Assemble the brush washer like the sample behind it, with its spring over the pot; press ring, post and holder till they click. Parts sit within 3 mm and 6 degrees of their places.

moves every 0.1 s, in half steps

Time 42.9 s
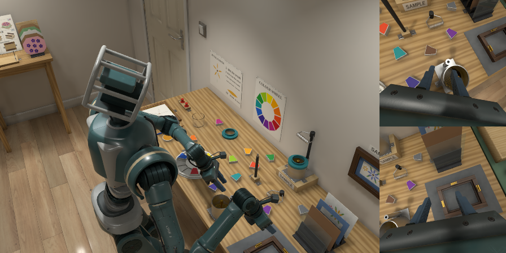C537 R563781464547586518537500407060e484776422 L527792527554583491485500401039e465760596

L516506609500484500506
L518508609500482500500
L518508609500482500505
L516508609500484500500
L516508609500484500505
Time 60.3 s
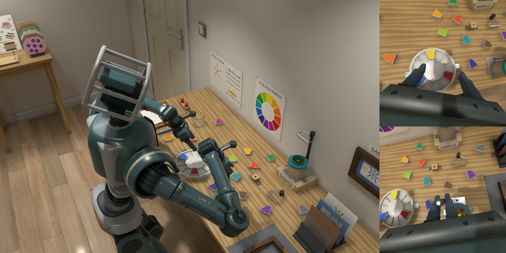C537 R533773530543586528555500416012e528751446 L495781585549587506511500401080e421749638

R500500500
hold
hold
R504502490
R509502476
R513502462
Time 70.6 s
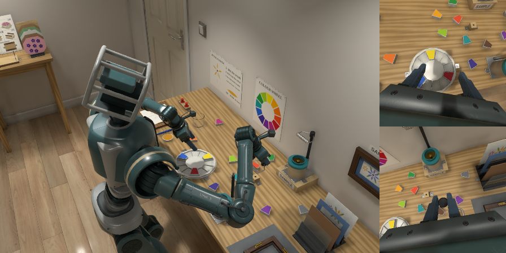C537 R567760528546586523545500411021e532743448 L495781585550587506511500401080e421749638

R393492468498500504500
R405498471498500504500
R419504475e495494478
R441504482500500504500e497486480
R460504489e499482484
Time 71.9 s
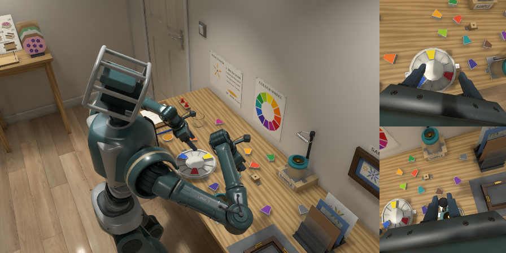C537 R544759521544587522545500411021e530740439 L495781585550587506511500401080e421749638

R484502497
R478504497
R474506497e502492498
R476508497e502488496
R484506497500500502500e500490496
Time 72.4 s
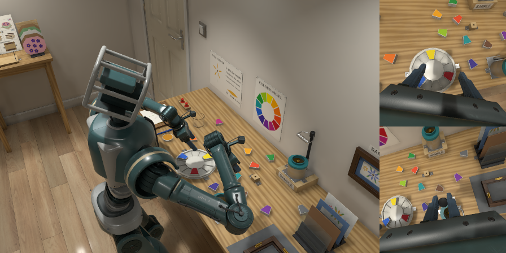C537 R538761520544587522545500411021e530739439 L495781585549587506511500401080e421749638

R492508498e498498496
R498510500e498500496
R500512500
R500512500
hold
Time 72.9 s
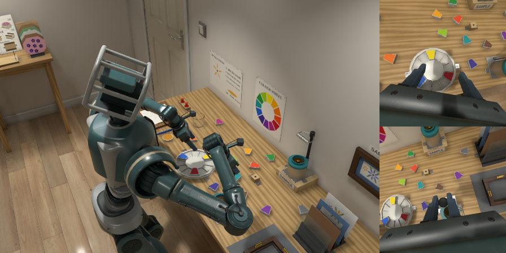C537 R537763520543587522545500411021e530739438 L495781585550587506511500401080e421749638

R498504500
hold
hold
R498512500
R498520500
R498528500
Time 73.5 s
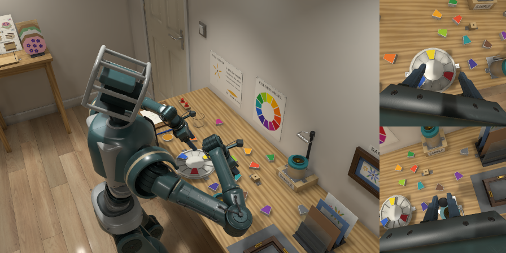C537 R538764520544587522545500411021e530739437 L495781585550587506511500401080e421749638

R498534500
R498536500
R498544500
R498542498
hold
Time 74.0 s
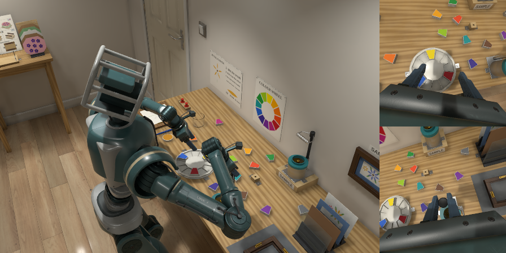C537 R538767520546586523545500411021e529740436 L495781585550587506511500401080e420749638

hold
hold
R498520500
R498510500
R498504500
R498500500
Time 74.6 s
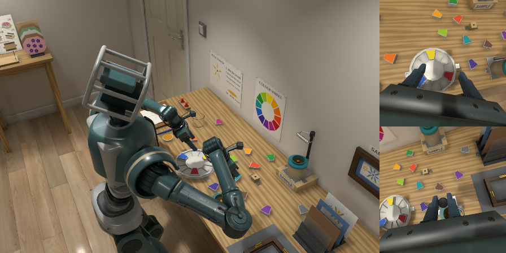C537 R538767520544587522545500411021e529740437 L495781585549587506511500401080e421749638

R498498500
hold
hold
R498498500500500500513
hold
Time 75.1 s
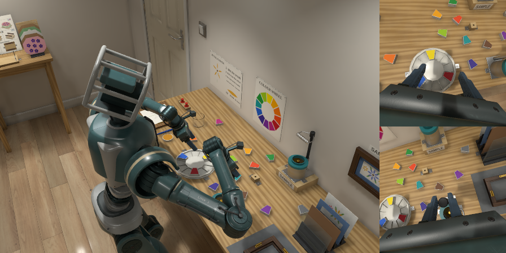C537 R537767520544587522545500411030e529740437 L495781585550587506511500401080e421749638

hold
hold
hold
hold
R500486500
R500470498500500500503
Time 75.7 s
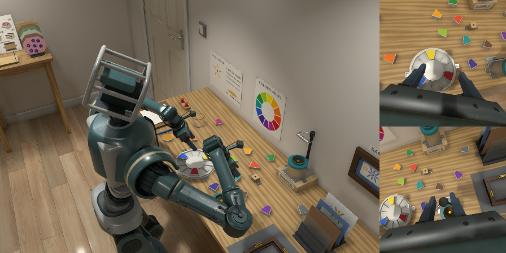C537 R537764520543587522545500411034e529740437 L495781585550587506511500401080e421749638

R502452492
R507442482500500500521
R516448454
R524462427498500500528
R529478409
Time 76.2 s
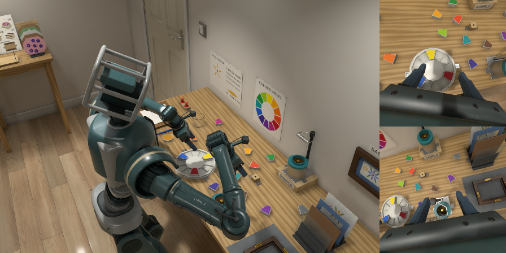C537 R541752508543587522545500411068e527732429 L495781585550587506511500401080e421749638

R529488407500500500516
R525494419
R520494435
R516496452
R511498468
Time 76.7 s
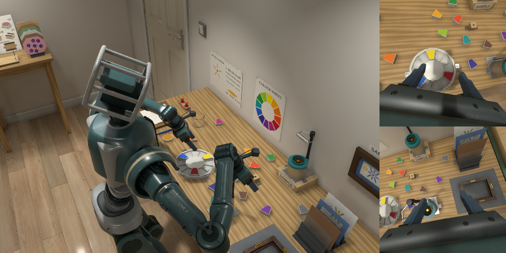C537 R547750490543587522546500411080e509720406 L495781585550587506511500401080e420749638

R507500484
hold
hold
hold
hold
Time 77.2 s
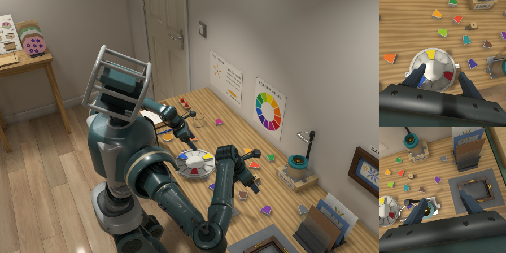C537 R548750488543587522545500411080e506719405 L495781585550587506511500401080e421749638

hold
hold
hold
hold
hold
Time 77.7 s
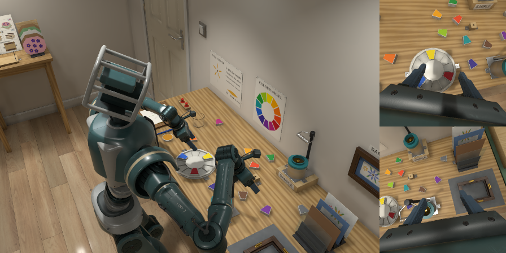C537 R548750488543587522545500411080e506719405 L495781585550587506511500401080e421749638

done
